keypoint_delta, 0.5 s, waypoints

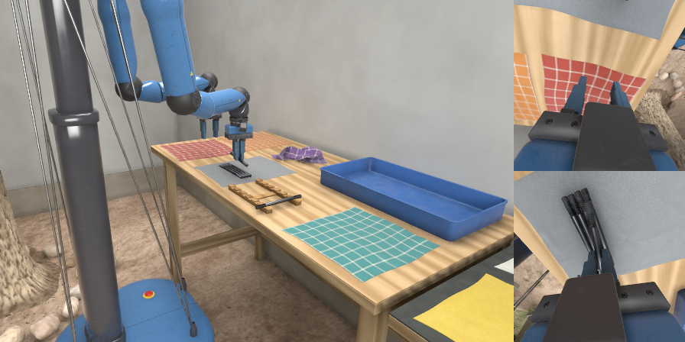R -63 412 1368, 0 100 0, 92 0 40, 11. L -196 378 1565, -1 100 0, -84 -1 -55, 45. Base. Camera 478, 0 32 95, 100 -1 0

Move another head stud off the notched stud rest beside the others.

R494509517512499500489499496 L500500500 B500500500
